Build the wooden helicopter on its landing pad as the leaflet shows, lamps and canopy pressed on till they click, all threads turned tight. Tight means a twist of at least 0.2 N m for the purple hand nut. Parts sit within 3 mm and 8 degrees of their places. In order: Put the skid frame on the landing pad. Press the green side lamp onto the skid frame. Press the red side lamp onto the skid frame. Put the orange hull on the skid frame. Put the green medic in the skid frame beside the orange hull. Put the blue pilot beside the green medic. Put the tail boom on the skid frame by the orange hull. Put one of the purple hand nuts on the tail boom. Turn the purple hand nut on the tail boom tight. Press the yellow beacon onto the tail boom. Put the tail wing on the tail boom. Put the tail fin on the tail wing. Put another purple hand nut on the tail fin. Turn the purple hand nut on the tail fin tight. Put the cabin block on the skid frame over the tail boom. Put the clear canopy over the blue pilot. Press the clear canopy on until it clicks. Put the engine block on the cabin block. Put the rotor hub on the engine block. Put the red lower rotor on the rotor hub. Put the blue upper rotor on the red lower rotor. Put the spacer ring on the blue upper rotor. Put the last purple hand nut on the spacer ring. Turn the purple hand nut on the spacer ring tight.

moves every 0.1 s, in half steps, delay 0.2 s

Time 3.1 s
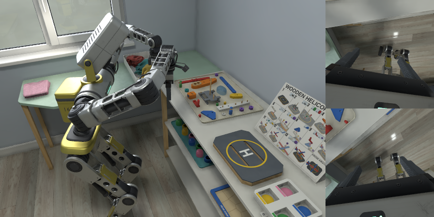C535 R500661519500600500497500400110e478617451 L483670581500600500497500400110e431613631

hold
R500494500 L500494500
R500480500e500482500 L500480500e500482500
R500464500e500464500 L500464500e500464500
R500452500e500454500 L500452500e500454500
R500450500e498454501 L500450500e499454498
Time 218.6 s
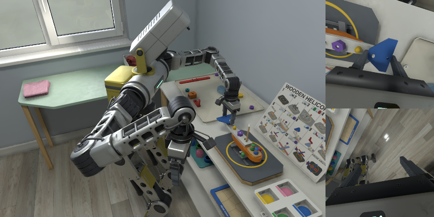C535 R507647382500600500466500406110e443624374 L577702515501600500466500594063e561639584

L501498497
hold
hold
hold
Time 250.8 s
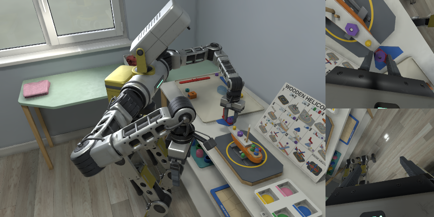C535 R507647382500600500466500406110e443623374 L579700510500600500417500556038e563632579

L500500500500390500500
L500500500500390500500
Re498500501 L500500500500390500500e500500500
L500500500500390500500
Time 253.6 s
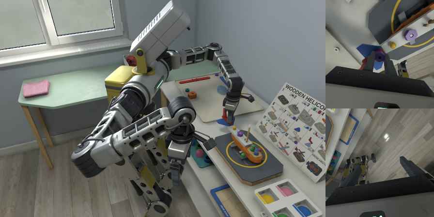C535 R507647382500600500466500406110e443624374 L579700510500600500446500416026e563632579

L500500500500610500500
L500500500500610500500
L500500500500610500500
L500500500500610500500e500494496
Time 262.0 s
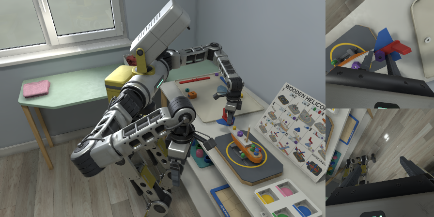C535 R507647382500600500466500406110e443624374 L579700510500600500532500595039e563632579

L500498500500390500500
L500500500500390500500
L500500500500390500500e500500496
L500500500500390500500
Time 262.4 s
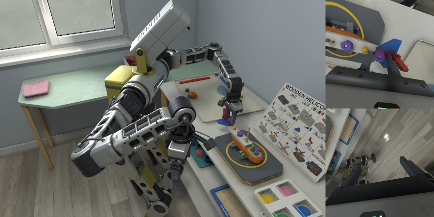C535 R507647382500600500466500406110e443624374 L578700510500600500454500589039e563632579

L500500500500390500500
L500500500500390500500e501498497
L500500500500390500500
L500500500500390500500
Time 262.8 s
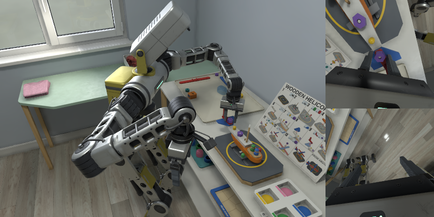C535 R507647382500600500466500406110e443625374 L579700510500600500404500529039e563632579

L500502500500390500500
L500500500500390500500e500500500
L500500500500390500500
L500500500500390500500e501498502
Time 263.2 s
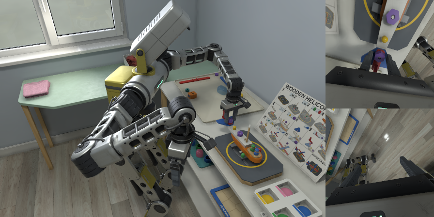C535 R507647382500600500466500406110e443624374 L579701510500600500413500451039e563633579

L500500500500390500500
L500500500500390500500
L500500500500388500500e501500502
L500500500500388500500
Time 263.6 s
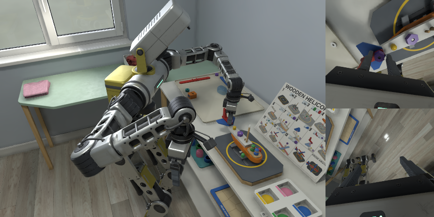C535 R507647382500600500466500406110e443624374 L579700510500600500475500403039e563633578

L500500500500390500500
L500500500500390500500e501500502
L500500500500398500500
L500498500500436500500
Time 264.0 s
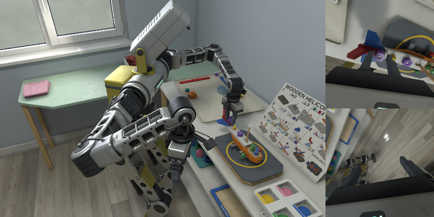C535 R507647382500600500466500406110e443624374 L578701510500600500553500415039e563633579

L500500500500476500500
hold
hold
L500500500500544500483
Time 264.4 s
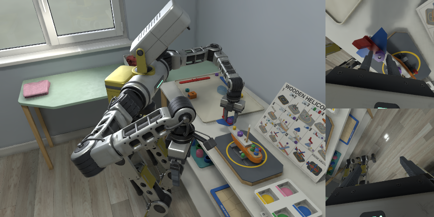C535 R507647382500600500466500406110e443624374 L579700510500600500581500442039e563633579

L500500500500590500500e501496502
L500500500500610500500
L500500500500610500500
L500500500500610500500e501498502
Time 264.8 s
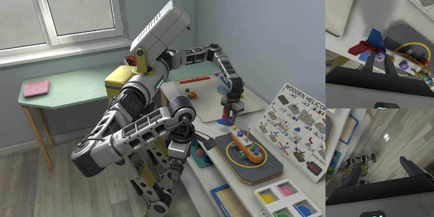C535 R507647382500600500466500406110e443624374 L579700510500600500551500414027e563633579

L500500500500610500490
L500500500500610500500e501496502
L500500500500610500500
L499500498500610500500
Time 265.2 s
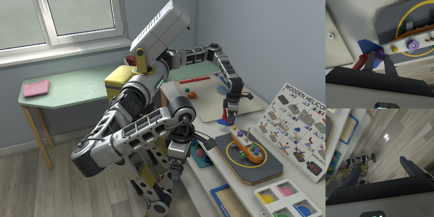C535 R507647382500600500466500406110e443624374 L579700510500600500474500404027e563633579

Re498500501 L499500498500610500500e501496497
L499500498500610500500
L499500498501610502500
L500500500501610502500e500498500
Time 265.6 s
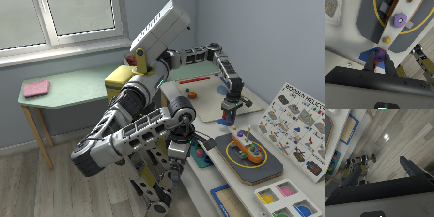C535 R507647382500600500466500406110e443624374 L579701510500600500412500452027e563632579

L500500500500612500500
L500500500500612500504
L500500500500610500500e499496503
L500500500500610500500
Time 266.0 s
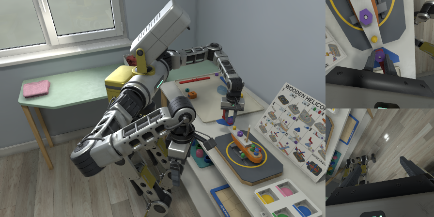C535 R507647382500600500466500406110e443624374 L579701510500600500405500530026e563632578

L500500500500610500500
L500500500500610500500
L500500500500610500500e499496498
L500500500500610500500
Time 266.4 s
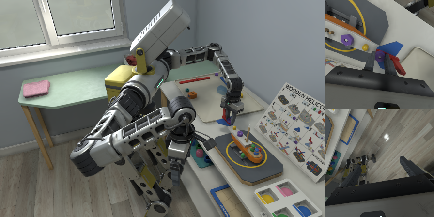C535 R507647382500600500466500406110e443623374 L578701510501600500456500590026e563632579

L500500500500610500500
L500500500500610500500e500498500
L500500500500610500500
L500500500500610500500
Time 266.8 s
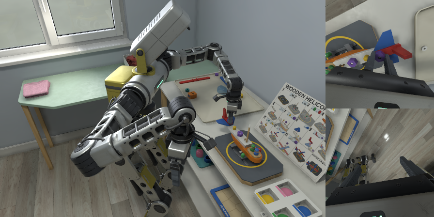C535 R507647382500600500466500406110e443624374 L578701510501600500534500594026e563632579

L500500500500604500500
L500500500500566500500
L500500500500518500513e500494496
L500500500500460500500
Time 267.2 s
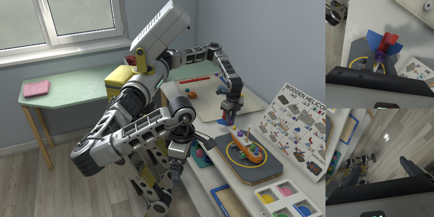C535 R507647382500600500466500406110e443623374 L578701510500600499589500546026e563632579

L499500498501414502500
L500500500500394500500
L500502500500390500500e501498497
L500500500500390500500
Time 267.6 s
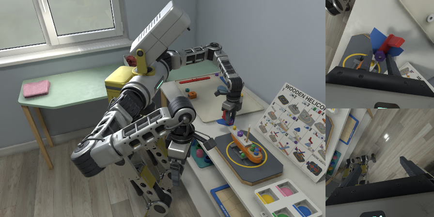C535 R507647382500600500466500406110e443624374 L578701510500600500567500575039e563632579

L500500500500390500500
L500502500500390500500e500500500
L500500500500390500500
L500498500500390500500
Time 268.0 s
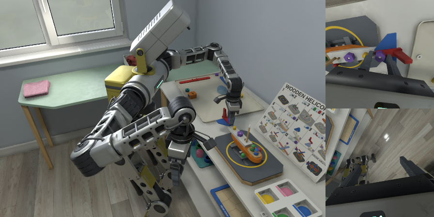C535 R507647382500600500466500406110e443623374 L578701510500600500493500600039e563632579

L500500500500390500500
Re500502500 L500500500500390500500e501498497
L500500500500390500500
L500500500500390500500
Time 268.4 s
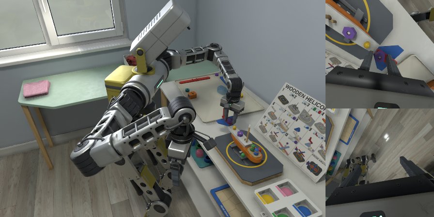C535 R507647382500600500466500406110e443623374 L578701510500600500423500564039e563633579

L500500500500390500500e499500503
L500500500500390500500
L500500500500390500500
L500500500500390500500e501502502
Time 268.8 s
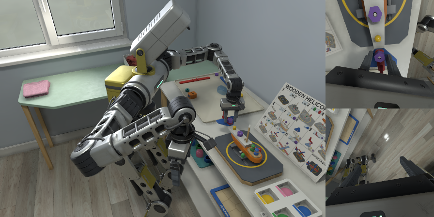C535 R507647382500600500466500406110e443624374 L579701510500600500401500489039e563632579

L500500500500390500500
L500500500500390500500e501498502
L500500500500390500500
L500500500500390500500
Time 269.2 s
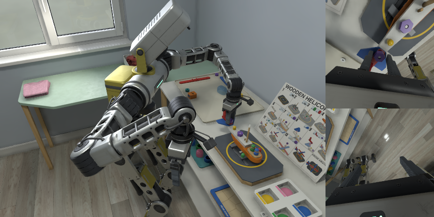C535 R507647382500600500466500406110e443623374 L578701510500600500439500421039e563633579

L500500500500390500500e501500502
L500500500500388500500
L500500500500390500500
L500500500500390500500e501500502
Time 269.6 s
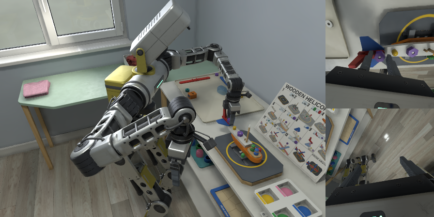C535 R507647382500600500466500406110e443623374 L579701510500600500515500401039e563633579

L500500500500396500500
L500500500500434500500
L500500500500484500483
L500500500499540498500
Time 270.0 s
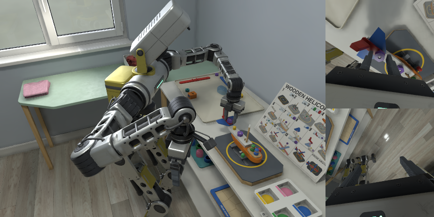C535 R507647382500600500466500406110e443624374 L578701510499600500579500439039e563633579

L500500500500584500500e502496499
L500500500500606500493
L500500500500610500500
L500500500500608500500e501498502
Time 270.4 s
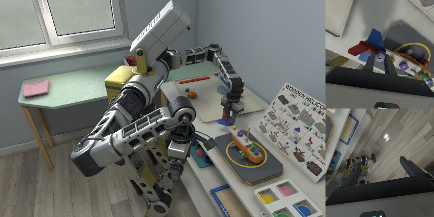C535 R507647382500600500466500406110e443624374 L579701510500600500552500415026e563633579

L500500500500608500500
L500500500500610500500e502496499
L500500500500610500500
L500500500500608500500
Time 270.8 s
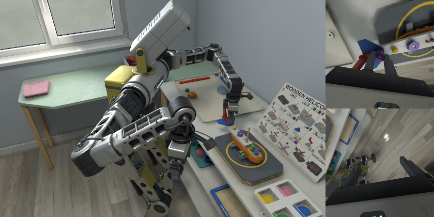C535 R507647382500600500466500406110e443624374 L579701510500600500475500403026e563633579

L500500500501608502500e503496496
L500500500501610502500
L499500498500610500500
L499500498500608500500
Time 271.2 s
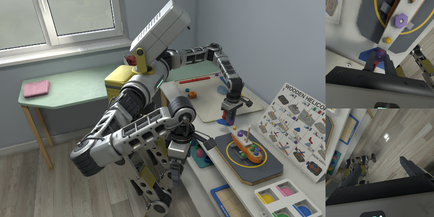C535 R507647382500600500466500406110e443623374 L579701510500600500413500450026e563633579

Re498500501 L499502498500608500500e501494497
L500502500500610500500
L500500500500610500500
L500502500500608500500
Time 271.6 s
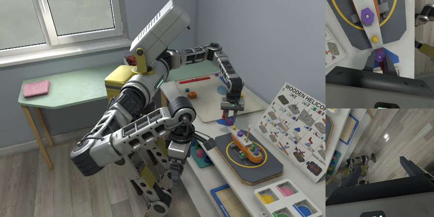C535 R507647382500600500466500406110e442623374 L579701510500600500404500527026e563632579

L499502498500602500500
L499500498500566500500e500496496
hold
hold
